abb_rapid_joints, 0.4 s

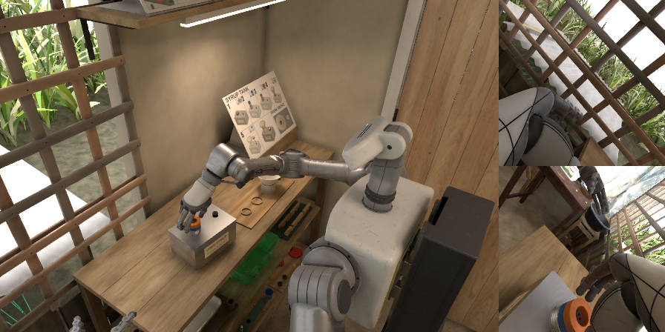R joints 66 23 -50 115 63 -76 -4, 555 131 947, 26 5 -96, -3 100 4, 62, tips 12 12 134, 26 90 136, 7 90 136, -11 44 69. L joints -26 43 43 135 72 -49 83, 448 517 986, 66 -72 -21, -70 -70 16, 104, tips 9 10 133, 25 -112 135, 7 -113 135, -11 -113 131. Torso joints 622. Base. Camera -96 691 1728, 51 -66 -56, -79 -61 1
T_ROB_R: MoveAbsJ [65.7,22.9,-49.8,114.6,62.8,-75.7,-3.8], vmax, fine, tool0;
T_ROB_R: g_MoveTo 61.9;
T_ROB_R: Set_thumb [12.2,11.7,134.0];
T_ROB_R: Set_index [25.8,89.7,135.7];
T_ROB_R: Set_middle [7.0,89.8,135.8];
T_ROB_R: Set_ring [-10.6,44.0,69.4];
T_ROB_L: MoveAbsJ [-25.6,43.2,42.7,135.2,72.1,-49.1,83.4], vmax, fine, tool0;
T_ROB_L: g_MoveTo 103.7;
T_ROB_L: Set_thumb [8.8,9.9,133.1];
T_ROB_L: Set_index [24.9,-112.5,134.8];
T_ROB_L: Set_middle [6.5,-112.5,135.3];
T_ROB_L: Set_ring [-11.4,-113.2,131.3];
Set_torso [622.5];
Set_base [0.0,0.0,0.0];

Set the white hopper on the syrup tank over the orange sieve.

T_ROB_R: MoveAbsJ [67.4,23.6,-48.4,115.2,64.2,-77.2,-2.1], vmax, fine, tool0;
T_ROB_R: g_MoveTo 62.4;
T_ROB_R: Set_thumb [12.0,11.5,134.0];
T_ROB_R: Set_index [25.8,89.9,135.7];
T_ROB_R: Set_middle [7.0,90.0,135.8];
T_ROB_R: Set_ring [-10.6,43.8,70.9];
Set_base [0.1,0.2,0.0];
